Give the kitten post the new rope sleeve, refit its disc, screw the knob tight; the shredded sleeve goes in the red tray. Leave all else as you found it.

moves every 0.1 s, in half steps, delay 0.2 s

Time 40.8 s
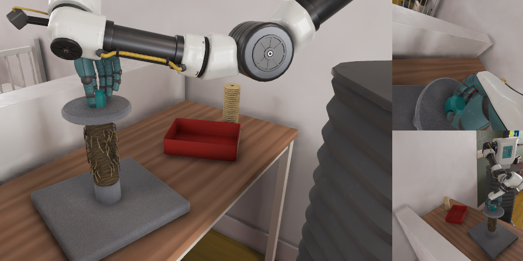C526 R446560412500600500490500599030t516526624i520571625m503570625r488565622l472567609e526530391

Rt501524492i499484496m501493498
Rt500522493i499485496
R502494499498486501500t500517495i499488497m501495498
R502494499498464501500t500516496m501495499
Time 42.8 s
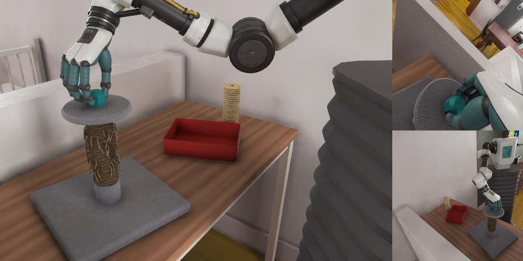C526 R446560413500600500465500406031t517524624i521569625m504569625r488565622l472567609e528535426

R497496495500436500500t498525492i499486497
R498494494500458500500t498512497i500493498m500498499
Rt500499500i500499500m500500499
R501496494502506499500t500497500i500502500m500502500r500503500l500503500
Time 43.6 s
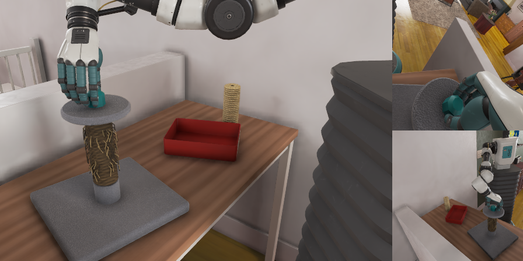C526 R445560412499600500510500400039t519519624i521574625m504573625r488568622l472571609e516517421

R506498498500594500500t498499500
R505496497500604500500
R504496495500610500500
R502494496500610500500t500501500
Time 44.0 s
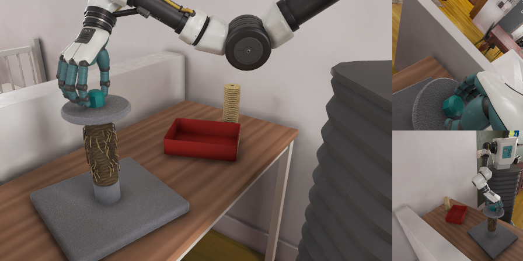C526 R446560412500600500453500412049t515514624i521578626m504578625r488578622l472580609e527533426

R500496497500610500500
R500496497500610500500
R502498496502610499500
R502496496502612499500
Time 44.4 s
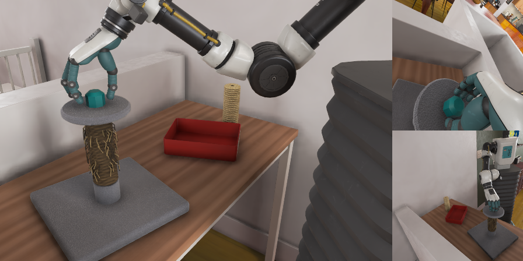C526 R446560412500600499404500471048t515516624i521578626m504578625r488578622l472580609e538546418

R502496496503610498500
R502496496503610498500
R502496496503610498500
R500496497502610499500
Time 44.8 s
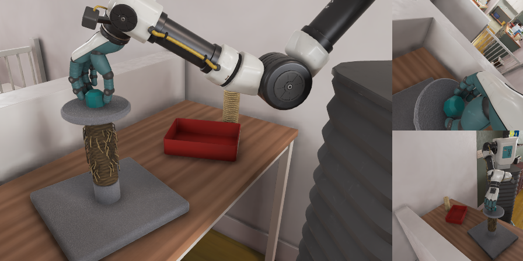C526 R446560412500600499412501548047t515516624i521578626m504578625r488578622l472580609e540546400

R500496497502612499500
R502496499502606499500t500508500i500491500m500492500r500491500l500494500
R503494498503598500500t500507499i500496499m500499500r500494500
R504494499503582500500t500501500i500498500m500499500r500498500l500498500
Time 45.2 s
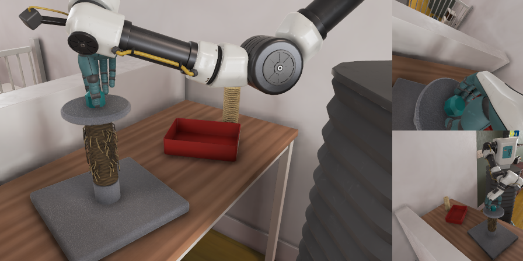C526 R446560412500600499473501596047t515516624i521578626m504578625r488578622l472580609e531536392

R504494499502558499500t500503500i500499500m500495500r500496500l500495500
R504494499500536500500i500501500m500495500l500495500
R503496498498520501500t500504500m500495500
Rt500501500i500501500m501500500
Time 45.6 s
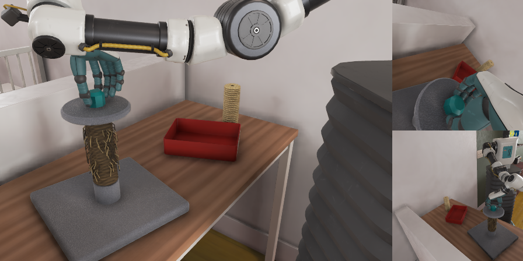C526 R446560412500600500523500597037t515521624i521573625m504572625r488571622l472574609e520521391

R502496499500500500500t501516496i500490498m500496499r500498500l500498500
R502496499500486500500t503527492i499483497m500492498
R502496499500462500500t502522494i500488498m500493498
R502494499500438500500t502523492i500487497m501493497
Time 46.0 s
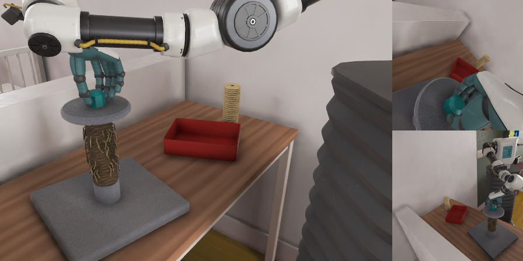C526 R446560412500600500526500597031t515525624i521571625m504570625r488567622l472569609e519519391

R502494499500416500500t503526491i500485496m501492497
R502494499500402500500t503527490i499484496
R502494499498394501500t504531489i499482495m500489497r500498500l501498500
R500494500498392501500t504533488i499481495m500488497
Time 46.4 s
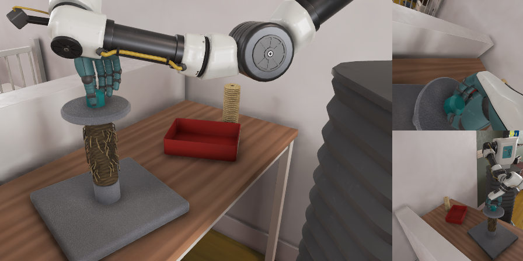C526 R446560412501600500480501598030t515526624i521571625m504570625r488567622l472569609e526530391

R500496500501392502500t504531488m501489497
R499496498501392502500t503529490i500484496m501491497l500499500
R499496498498390501500t502525492i500486497m501493498
R499496498497390500500t502522494i500488498m501494498
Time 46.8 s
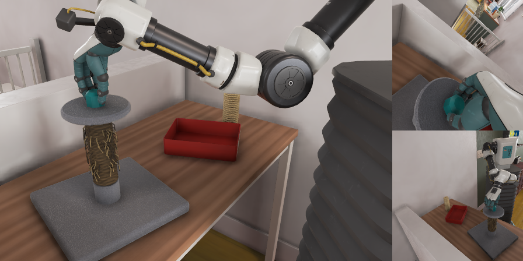C526 R446560412500600500418500557029t515525624i521571625m504569625r488565622l473567609e538544395

R498496497499390498500t501519495i499490498
R498496497500390500500t501517495i499491498m500495498
R499496496497390500500t501516496i499493498
R499496496497390500500t500515497m500497499
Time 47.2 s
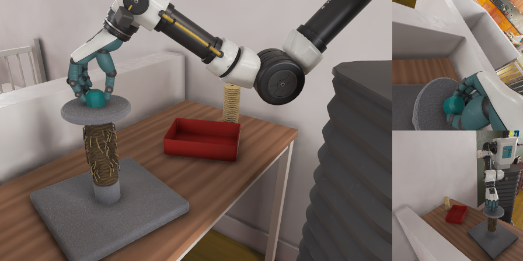C526 R446559413500600501402500482030t515524624i521570625m504569625r488565622l473567609e540547410

R499496496499388498500t500518496m500496499
R501496494499390498500t501522494i500490498m501495499
R501496494496400498500t501523493
R501496494496408498500
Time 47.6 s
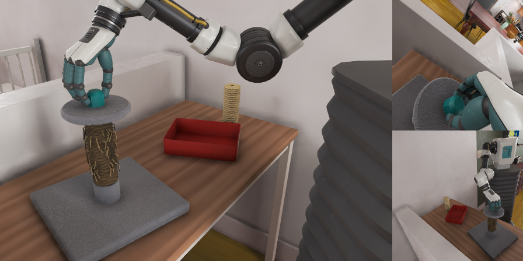C526 R446559413500600501444501417031t516524625i521570625m504568625r488565622l473567609e532540424

R502496496499418498500t500521494m500495498
R503496493499430498500
R503496493499446498500t498519495
R505496494499470498500
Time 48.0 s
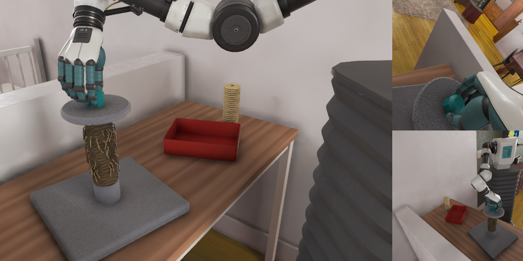C526 R445559413499600500503500400030t517525624i521571625m504568625r488565622l473567609e520523423

hold
hold
Rt499517495i499491498m500496498
R505496494502506499500t499508498i500496499m500498499
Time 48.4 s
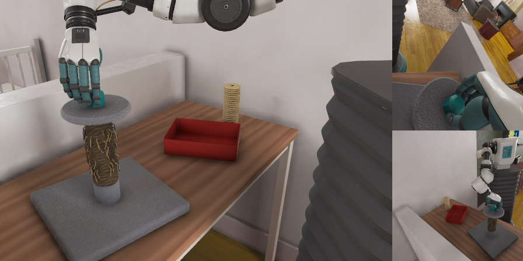C526 R445559413499600500521500402030t516525624i521571625m504568625r488565622l473567609e514513421

R503496493500516497500t500499500i500501500m500501500
R504496495499528498500t500498500i500503500m500502500r500503500l500503500
R504496495499550498500t500496500i500505500m500505500r500505500l500505500
R506496498500570500500t500493500i500508500m500508500r500512500l500513500
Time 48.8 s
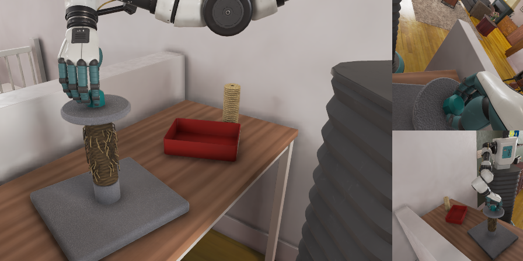C526 R445559412500600500510500401034t516522624i521572625m504569625r488565622l473567609e516518422

R506496498500588500500t500493500i500504500r500511500
R506496498500600500500
R503496498500608500500t500499500
R500496497500608500500t500501500l500501500
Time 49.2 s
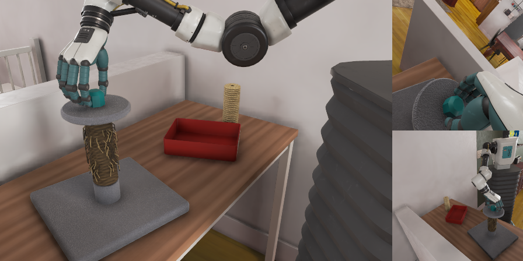C526 R446559412500600500462500408048t515515624i521578625m504577625r488577622l472579609e525531425

R499496496500610500500
R500496497500612500500
R502496496500610500500
R502496496502610499500
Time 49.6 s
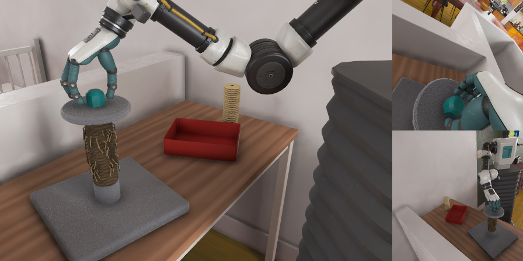C526 R446559412500600499408500462048t515515624i521578625m504577625r488578622l472580609e537545420

R502496496503610498500
R500496497503610498500
R500496497503610500500
R500496497503610500500
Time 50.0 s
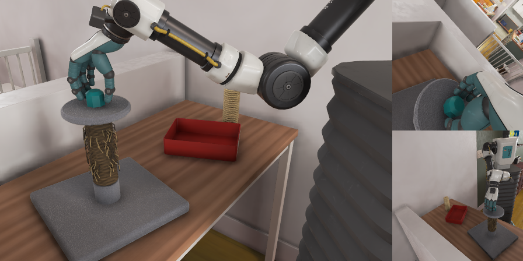C526 R446559412500600499408501539047t515515624i521578625m504577625r488578622l472580609e540547402

R502496496502612499500
R502494496502612499500t500503500i500498500m500498500r500497500l500498500
R502494499502602499500t500505500i500495500m500496500r500494500l500494500
R502494499502590499500t501515498i499493499
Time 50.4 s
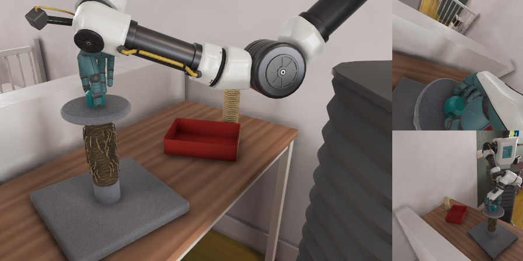C526 R445560412500600499463501593047t515515624i521578625m504577625r488578622l472580609e533538392

R504494499500570500500t500505500i500495500m500496500r500494500l500495500
R504494499500548500500t499503500i500496500m500496500r500494500l500495500
R504494499500526500500t500496500i500501500m500496500l500495500
R503496498500514500500m500495500
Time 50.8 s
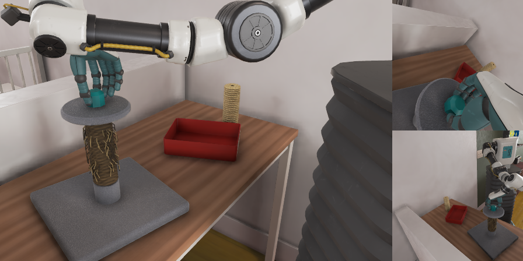C526 R445559412500600500521500598035t515523624i521572625m504573625r488571622l472574609e521522391

R503496498500504500500t501513497i499493499m500498499r500498500l500497500
R503496498500494500500t503531491i499483497m501493498
R502496496500474500500t503534489i499482496m501492497
R503496498500450500500i499482495m501491497
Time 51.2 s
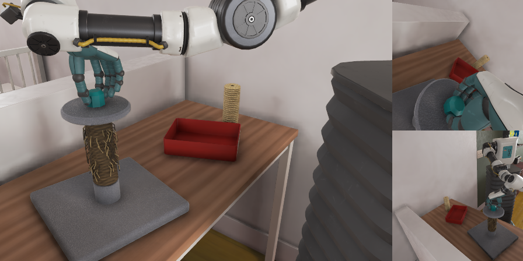C526 R445559413500600500529500596033t515523624i521571625m504571625r488567622l472569609e518517392

R502496499498426501500t502529490m500490497r500499500l500499500
R503496500498410501500t501526491i500482495
R503496500498398501500t501524492i500484496m501491497
R502496499500392500500t501524493m501492498
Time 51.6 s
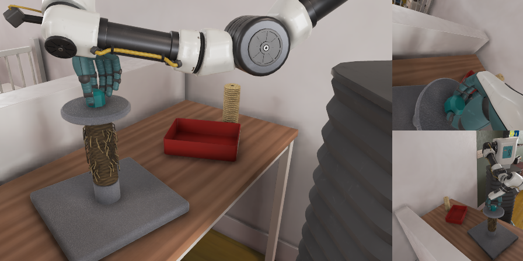C526 R445559412500600500489500599030t516525624i520571625m503570625r488566622l472568609e525528391

R500496500500390500500t501525492i499485496
R500496500500390500500
R500496500498390501500
R500496500498390501500t500523493i500487497m501493498
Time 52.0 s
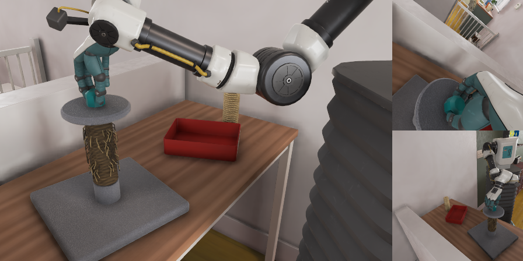C526 R446559412501600500423501564030t516525624i521570625m504570625r488565622l472567609e536542394

R498496501498390501500t499522493m501494498
R497496500500390500500t499521494i499488497
R499496498499392498500i499489497m500495498
R499496498499390498500
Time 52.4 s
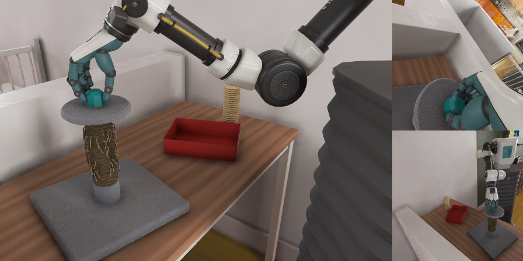C526 R446559412500600500400500491031t517524624i522570625m504569625r488565622l472567609e540547408

R497496500497388500500
R497496500497390500500t499523493
R499496498497396500500t499525493i499487497
R498496497499404498500t498526492i499486497m501494499
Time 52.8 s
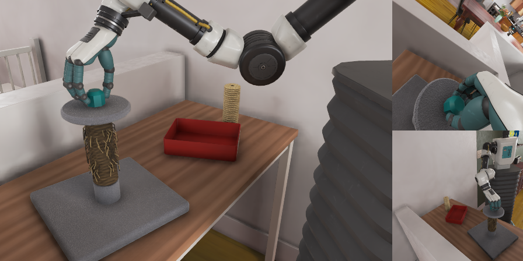C526 R446559412500600501436500423031t517524624i522570625m504569625r488565622l472567609e534541424

R498496497499412498500t498528491i499485496m501493498
R498496497499426498500
R499496496499438498500t498526492
R499496496499458498500
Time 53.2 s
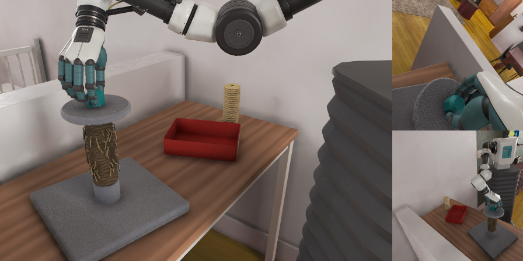C526 R446559413499600500497500400030t517525624i522570625m504570625r488565622l472567609e521525424

R501496494500480500500t497524492i499486496m500493498
Rt497523493m500494498
R501496494t496522493
Ri498487497
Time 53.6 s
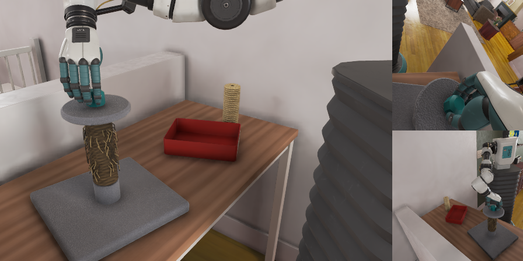C526 R446559413499600500521500402030t517525624i522570625m504570625r488565622l472567609e514512421

Rt497515496i499491498m500495499
R500496493500502497500t500504499i500497500m500498500
R500496493500508497500t501499500i500501500m500501500r500501500l500501500
R499496496500518500500t500497500i500503500m500503500r500504500l500504500
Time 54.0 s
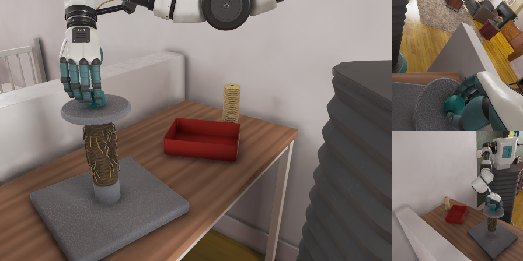C526 R446559413499600500521500402031t517525624i522571625m504570625r488565622l472567609e514513420

R500496497500530500500t499495500i500505500m500506500r500507500l500507500
R503496498500548500500t498492500i499508500m500507500r500512500l500512500
R506494498500566500500t498493500i499504500
R506496498500582500500t498497500
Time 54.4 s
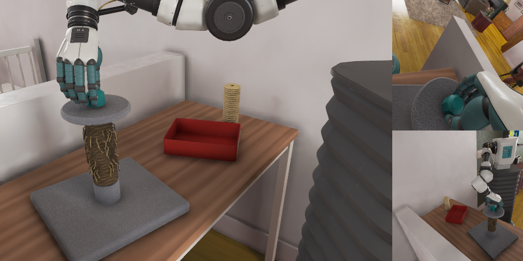C526 R445559412500600500506500400040t517520624i522575626m504574625r488571622l472573609e516518422

R506496498500598500500
R503496498500608500500
R502494496500608500500
R501494494500610500500
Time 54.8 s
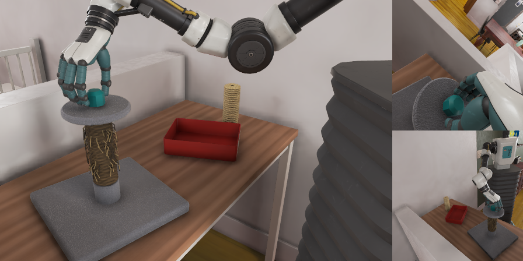C526 R446559413500600501446501416048t515515624i521578626m504578625r488579622l472580609e528535426

R502496496500612500500
R500496497500610500500
R500496497503610500500
R502496496503610500500
